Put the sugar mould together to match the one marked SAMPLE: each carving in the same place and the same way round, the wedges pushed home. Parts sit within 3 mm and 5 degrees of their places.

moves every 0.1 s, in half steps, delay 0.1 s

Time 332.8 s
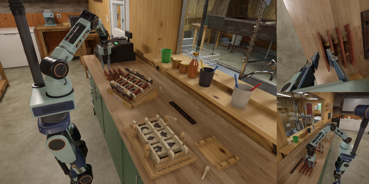C530 R429641609499600500593501537032e424536529

R500542500
R500536500
R500524500
R500510500
hold
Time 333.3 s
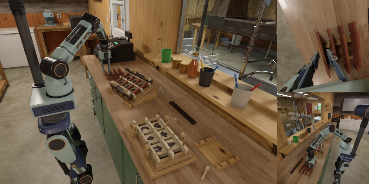C530 R429651609500600501592500538032e425540531

hold
R500500500500500500468
hold
hold
hold
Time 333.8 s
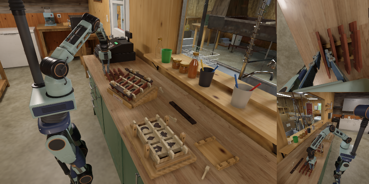C530 R429651609500600501592500538013e425540531

hold
hold
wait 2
R500482500
R500458500500502500500
R501428496500506500500
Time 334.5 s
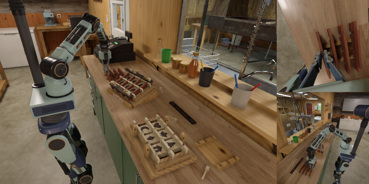C530 R429650609500600501592500538009e425539531

R506404489500510500500
R515390473500514500500
R523394455499518501500
R534408435497520500500
R544426416497520500500
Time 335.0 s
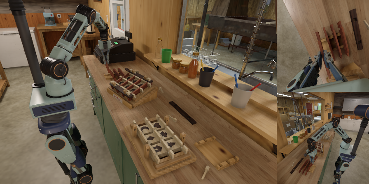C530 R432624603500600502596500528009e422526520

R549452402499522501500
R555472394499524501500
R558488391497526500500
R556498392497526500500
R556502390497526500500
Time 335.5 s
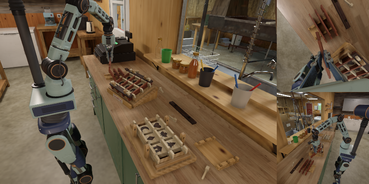C530 R445612576500600502600500507009e419511498

R556500390499526501500
R558498391499528501500
R556500392497530500500
R556500392497530500500
R555500391499528499500
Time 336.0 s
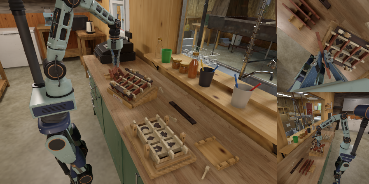C530 R461613546500600501598500480009e413504483

R556500390499530499500
R558500391497530500500
R558500391499530501500
R556500392500530500500
R556498390499530499500
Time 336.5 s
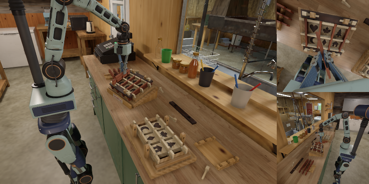C530 R476613516500600501588501453009e411502474

R556498390497530500500
R556500390497528500500
R558500391499528499500
R555500391499526499500
R556500390499526499500
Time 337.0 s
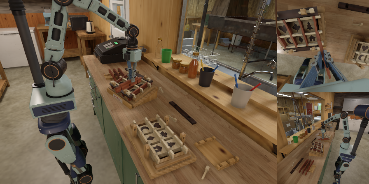C530 R492613486500600501572501431009e415503469

R559502390499526499500
R558502391499524499500
R555504391499522499500e548522466
R556510392499520499500
R553524395499518499500
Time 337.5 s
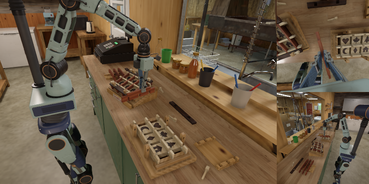C530 R507613455500600501554501416009e427508461

R551542404499518499500
R539560426499514499500
R524572453499510499500
R510562479499506499500
R503540497
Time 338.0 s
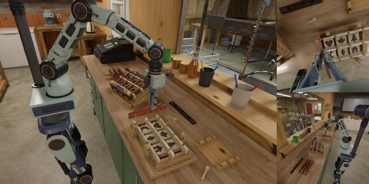C530 R519626432500600501541501409009e443518452

R500518503
hold
R499500501
hold
hold
hold
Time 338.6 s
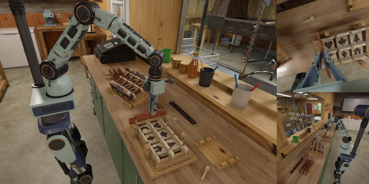C530 R519632432500600500540500408009e445520452

hold
R497514500
R497526500499500499500
R497534500
R499532501
R499526501
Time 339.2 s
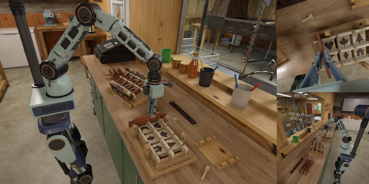C530 R519637432501600500540500408009e446521452

R499520501
R500512500
hold
hold
hold
R500508500
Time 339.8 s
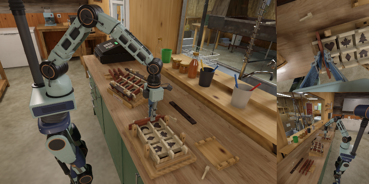C530 R519641432501600500540499408009e448523451

R500518500
R500522500
R500518500
hold
hold
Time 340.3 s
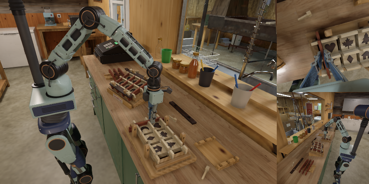C530 R519645432501600500540499408009e449524451

R500502500500500500512
hold
hold
hold
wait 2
R500484500
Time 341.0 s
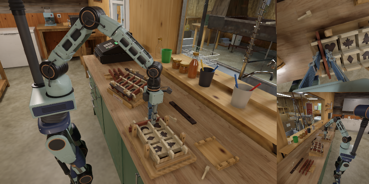C530 R519645432501600500540499408021e449524451

R500462500500502500511
R497434506500506500500
R493416518500510500500
R480412545500514500500
R468420572501518501500
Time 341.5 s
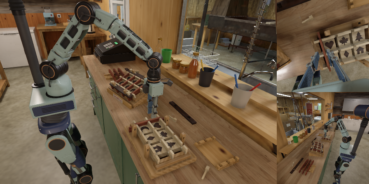C530 R518632433501600500536499407032e443519453

R459440592500520503500
R455464602500522503500
R452484608501524501500
R452494610501526501500
R451498612501528501500
